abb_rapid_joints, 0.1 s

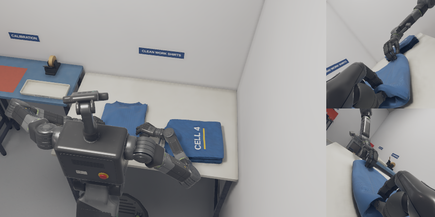R joints 4 44 -27 101 112 -45 -80, 364 -125 843, 17 55 -82, 25 78 57, 0, tips 14 40 123, 18 56 125, 4 54 125, -13 51 122, -28 52 109. L joints 70 54 -123 101 43 30 13, 363 105 841, 19 -58 -79, -24 75 -61, 0, tips 15 -42 122, 18 -57 125, 4 -57 124, -13 -52 122, -28 -54 110. Torso joints 350. Base. Camera -767 -375 2444, 65 6 -76, 14 -99 4
T_ROB_R: MoveAbsJ [4.5,44.1,-27.2,101.4,111.6,-45.1,-80.5], vmax, fine, tool0;
T_ROB_R: g_MoveTo 0.0;
T_ROB_R: Set_thumb [14.3,40.3,123.0];
T_ROB_R: Set_index [18.3,55.9,125.1];
T_ROB_R: Set_middle [4.0,54.4,124.8];
T_ROB_R: Set_ring [-13.1,50.6,122.0];
T_ROB_R: Set_little [-28.0,51.9,108.7];
T_ROB_L: MoveAbsJ [70.1,54.2,-123.2,100.9,43.1,30.2,13.2], vmax, fine, tool0;
T_ROB_L: g_MoveTo 0.0;
T_ROB_L: Set_thumb [14.8,-41.8,122.2];
T_ROB_L: Set_index [18.3,-56.8,125.3];
T_ROB_L: Set_middle [3.8,-56.8,124.2];
T_ROB_L: Set_ring [-12.9,-52.1,122.2];
T_ROB_L: Set_little [-27.9,-53.8,109.6];
Set_torso [349.9];
Set_base [0.0,0.0,0.0];

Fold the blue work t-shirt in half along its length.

T_ROB_R: MoveAbsJ [4.7,43.9,-27.5,101.4,111.2,-44.9,-80.2], vmax, fine, tool0;
T_ROB_R: Set_thumb [16.3,48.3,120.0];
T_ROB_R: Set_index [20.3,50.9,123.0];
T_ROB_R: Set_middle [4.0,54.4,123.8];
T_ROB_R: Set_ring [-13.1,55.6,122.0];
T_ROB_R: Set_little [-29.0,57.9,109.7];
T_ROB_L: MoveAbsJ [69.6,54.1,-122.4,101.1,43.8,29.6,12.7], vmax, fine, tool0;
T_ROB_L: Set_thumb [15.8,-47.8,120.2];
T_ROB_L: Set_index [20.3,-50.8,123.3];
T_ROB_L: Set_middle [3.8,-55.8,124.2];
T_ROB_L: Set_ring [-12.9,-56.1,121.2];
T_ROB_L: Set_little [-27.9,-58.8,109.6];
Set_base [-0.2,0.0,0.0];
